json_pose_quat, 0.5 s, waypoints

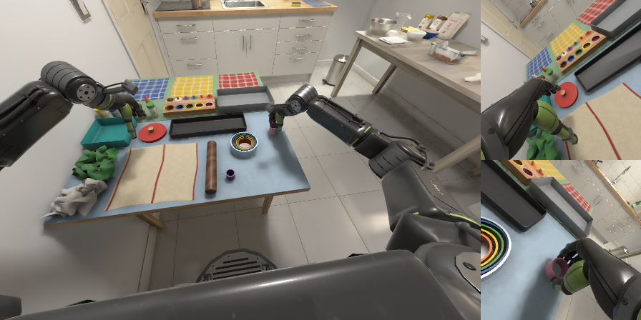R 622 -240 44, -1 0 -100, 99 13 -1, 40, tips 15 18 124, 21 74 125, 3 73 126, -12 67 122, -27 69 109. L 583 281 153, -1 0 -100, -100 0 1, 96, tips 15 12 123, 21 -106 124, 4 -106 125, -13 -107 122, -28 -104 102. Base. Camera 97 -10 519, 60 -9 -79, -14 -99 0
{"right": {"position": [0.622, -0.240, 0.044], "rotation": [0.002, -0.658, -0.753, 0.002], "gripper": 0.040, "thumb": [0.015, 0.018, 0.124], "index": [0.021, 0.074, 0.125], "middle": [0.003, 0.073, 0.126], "ring": [-0.012, 0.067, 0.122], "little": [-0.027, 0.069, 0.109]}, "left": {"position": [0.583, 0.281, 0.153], "rotation": [0.003, 0.707, -0.708, -0.002], "gripper": 0.096, "thumb": [0.015, 0.012, 0.123], "index": [0.021, -0.106, 0.124], "middle": [0.004, -0.106, 0.125], "ring": [-0.013, -0.107, 0.122], "little": [-0.028, -0.104, 0.102]}, "base": [0.000, 0.000, 0.000]}

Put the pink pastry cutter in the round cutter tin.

{"right": {"position": [0.615, -0.225, 0.089], "gripper": 0.025, "thumb": [0.014, 0.031, 0.122], "index": [0.021, 0.066, 0.124], "middle": [0.004, 0.068, 0.124], "ring": [-0.012, 0.068, 0.122]}, "left": {"position": [0.582, 0.281, 0.153], "rotation": [0.000, 0.707, -0.707, -0.001]}, "base": [0.000, 0.001, 0.000]}
